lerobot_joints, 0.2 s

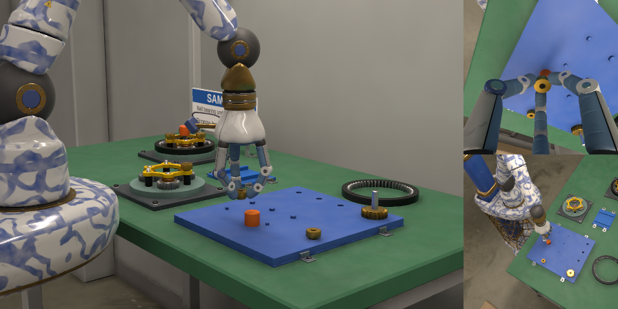R joints 3 21 -24 125 14 36 -38, 395 -150 903, 1 -1 -100, 100 2 1, 20, tips 0 -16 146, 17 10 146, -16 9 146. Torso joints 528. Base. Camera -350 -1003 1223, 63 74 -22, 76 -65 0
{"j1.pos": 2.8, "j2.pos": 20.6, "j3.pos": -24.2, "j4.pos": 125.0, "j5.pos": 14.0, "j6.pos": 36.2, "j7.pos": -38.1, "grip.pos": 14, "thumb_x.pos": 0.0, "thumb_y.pos": -15.9, "thumb_z.pos": 146.3, "index_x.pos": 17.4, "index_y.pos": 10.2, "index_z.pos": 146.3, "middle_x.pos": -16.1, "middle_y.pos": 9.3, "middle_z.pos": 145.8, "t1.pos": 528.3, "forward.pos": 0.0, "left.pos": 0.0, "turn_left.pos": 0.0}

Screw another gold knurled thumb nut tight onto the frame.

{"j1.pos": -0.5, "j2.pos": 18.1, "j3.pos": -18.3, "j4.pos": 125.8, "j5.pos": 9.5, "j6.pos": 37.2, "j7.pos": -47.7, "grip.pos": 4, "thumb_x.pos": 0.0, "thumb_y.pos": -3.4, "thumb_z.pos": 140.8, "index_x.pos": 1.2, "index_y.pos": 0.8, "index_z.pos": 137.8, "middle_x.pos": -1.4, "middle_y.pos": 1.6, "middle_z.pos": 138.3, "t1.pos": 528.3, "forward.pos": 0.0, "left.pos": -0.1, "turn_left.pos": 0.0}
